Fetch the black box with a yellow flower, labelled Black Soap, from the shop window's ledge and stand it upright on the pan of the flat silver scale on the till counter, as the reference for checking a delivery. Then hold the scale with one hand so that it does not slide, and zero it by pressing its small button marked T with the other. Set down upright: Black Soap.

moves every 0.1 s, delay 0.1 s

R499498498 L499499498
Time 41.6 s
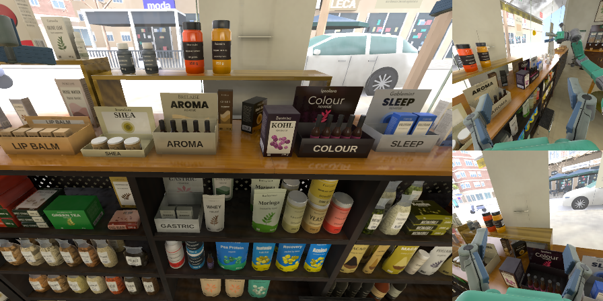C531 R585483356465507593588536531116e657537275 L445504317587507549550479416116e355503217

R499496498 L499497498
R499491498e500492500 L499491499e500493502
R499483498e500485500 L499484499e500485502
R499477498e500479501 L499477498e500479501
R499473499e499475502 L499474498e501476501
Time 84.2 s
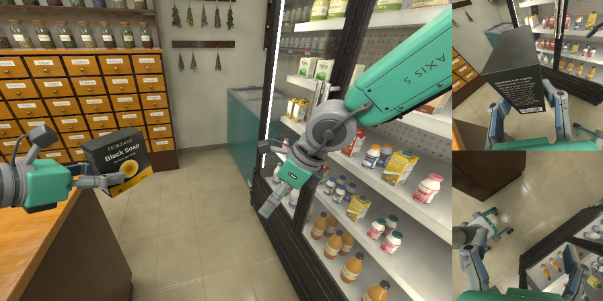C531 R531584336472594519555500583116e593471290 L441563331548543576585500447049e364498235

hold
hold
hold
hold
hold
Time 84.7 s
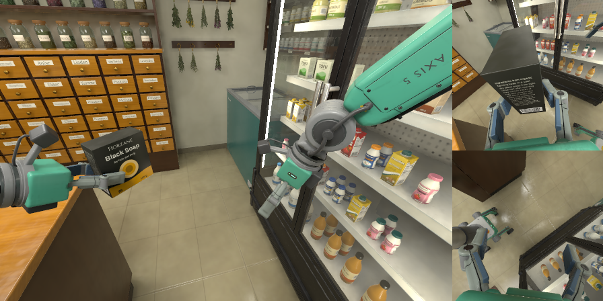C531 R531584336471594519555500583116e592471290 L441563331548543576585500447049e364498235

B504499501
B509498501
B515497502
B519496503
B525495504
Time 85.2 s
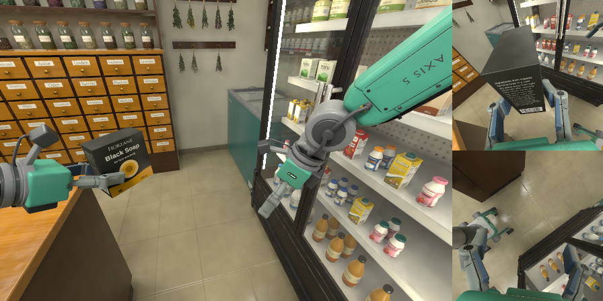C531 R531584337472594519555500583116e593471290 L440563332548543577585500447049e364499235

B530494505
B535493505
B539492506
B544491507
B548490507
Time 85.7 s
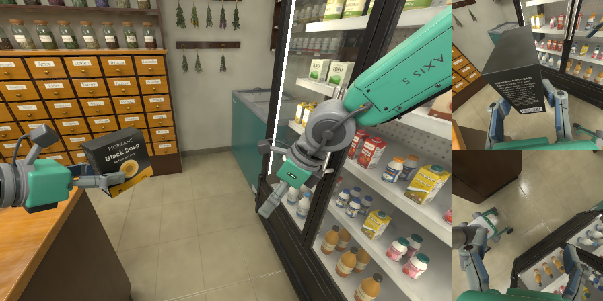C531 R531584336472594519555500583116e593471288 L440563332548543577585500447049e364499234

B553489508
B557489508
B560488509
B562487509
B566487510
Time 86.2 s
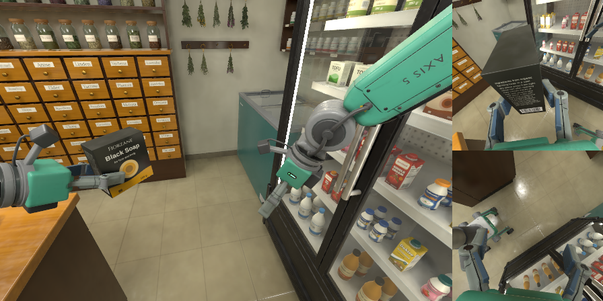C531 R531584336472594519555500583116e592471291 L440563331548543576585500447049e364498235

B568487510
B570486511
B572485511
B574485511
B574486511
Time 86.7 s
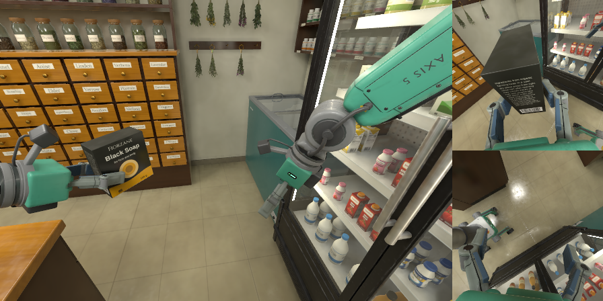C531 R531584336472594519555500583116e593471286 L440563331548543577585500447049e364499232

B575485512
B576485512
B575485511
B574486511
B574485511
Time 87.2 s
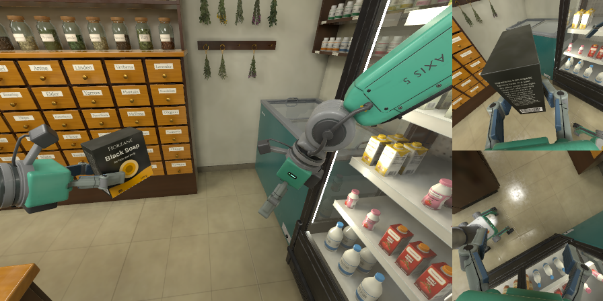C531 R531584336471594519555500583116e592471290 L440563331548543576585500447049e364498235

B573486511
B571486511
B570486511
B567486510
B564487510
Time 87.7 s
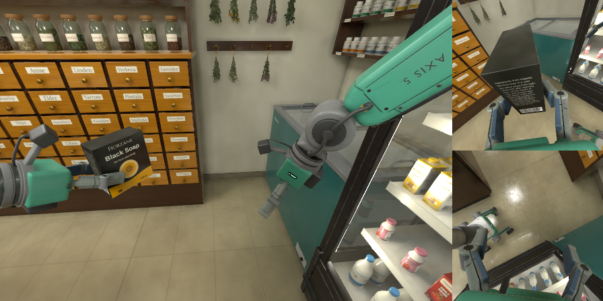C531 R531584336472594519555500583116e593471286 L441563331548543576585500447049e364498232

B561488509
B558489509
B554489508
B550490508
B546491507
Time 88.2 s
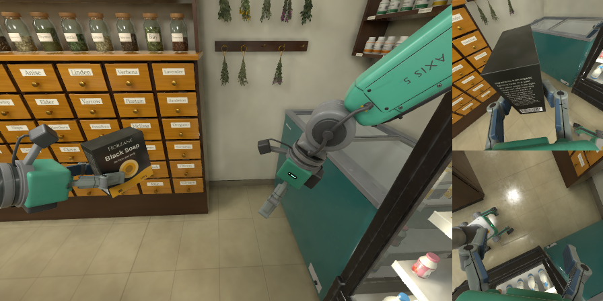C531 R531584336472594519555500583116e593471287 L441563331548543576585500447049e364498232

B542492506
B537492505
B532493505
B527494504
B522496504
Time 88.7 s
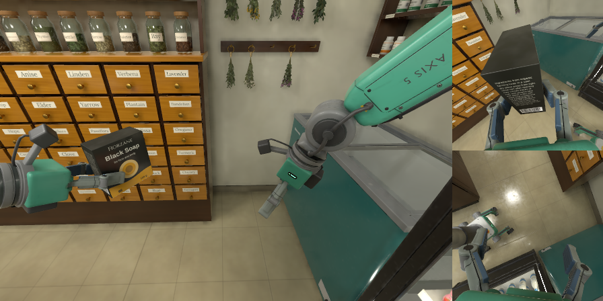C531 R531584336472594519555500583116e593471290 L441563331548543576585500447049e364498235

B517497503
B511498502
B506498501
B503499502
B506498506
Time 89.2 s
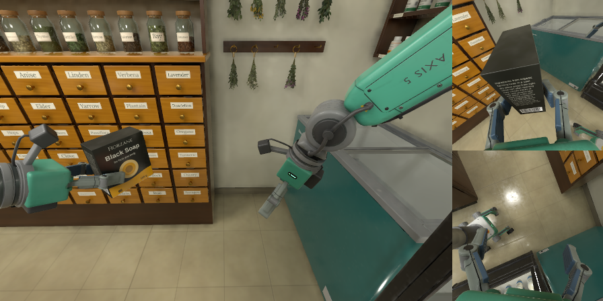C531 R531584336472594519555500583116e593471290 L441563331548543576585500447049e364498235

B512496514
B519493523
B525491531
B532488538
B538487545
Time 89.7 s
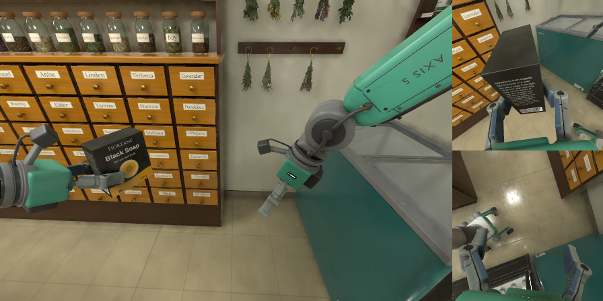C531 R531584337472594519555500583116e594471288 L441563332548543577585500447049e364499236

B543486551
B549485557
B554483563
B558482568
B562481574
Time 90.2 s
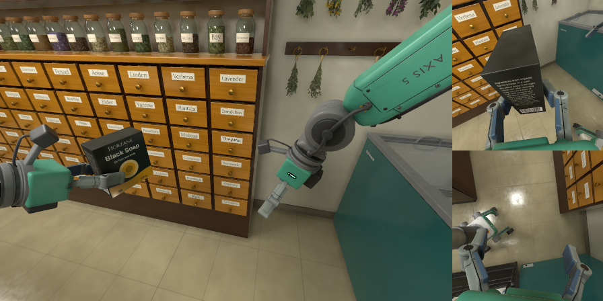C531 R531584336471594519555500583116e592471291 L440563331548543577585500447049e364499236

B565480577
B568480580
B570479583
B571479584
B572479585
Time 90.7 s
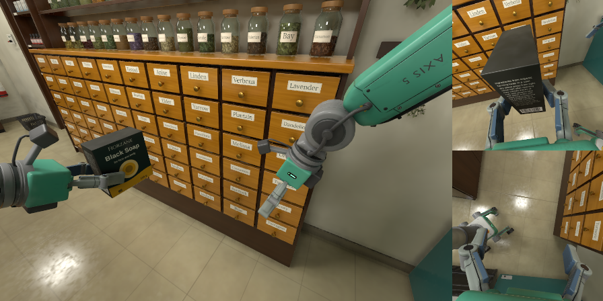C531 R531584336471594519555500583116e593471284 L440563331548543576585500447049e363499235

B572479585
B571479584
B570479583
B568480580
B566480577
